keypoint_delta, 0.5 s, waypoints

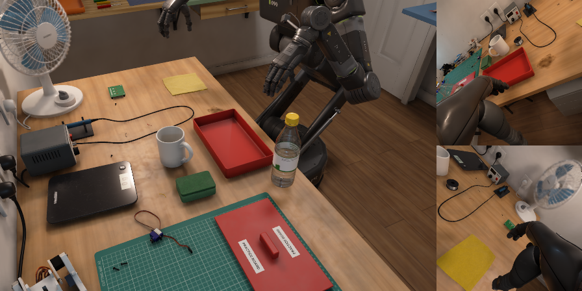R -152 472 1231, 0 100 0, -81 0 -58, 85, tips 15 -4 124, 24 94 126, 6 98 125, -10 40 66, -21 39 60. L 196 551 975, 0 100 0, 80 0 60, 96, tips 15 12 123, 21 -106 124, 4 -106 125, -13 -107 122, -28 -104 102. Base. Camera 677, 0 64 77, 100 0 0

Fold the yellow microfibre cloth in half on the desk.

R497597471467502466524499533t500523500i500478500m500477500r500500501l500500500 L500500500
